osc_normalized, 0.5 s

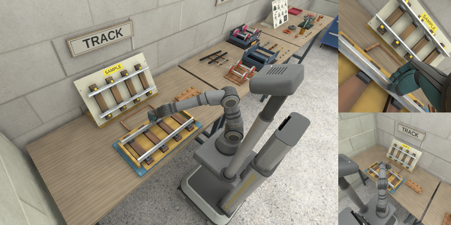R 454 282 69, 4 3 -100, 100 -6 3, 5, tips 12 29 104, 18 46 105, 4 47 105. Base. Camera -126 750 969, 46 -49 -74, -69 -72 4

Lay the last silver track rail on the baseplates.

[0.002, -0.005, -0.039, 0.000, 0.000, 0.000, 1.00, 0.000, 0.000, 0.000, 0.000, 0.000, 0.000, 0.000, 0.000, 0.000, 0.000, 0.000, 0.000]
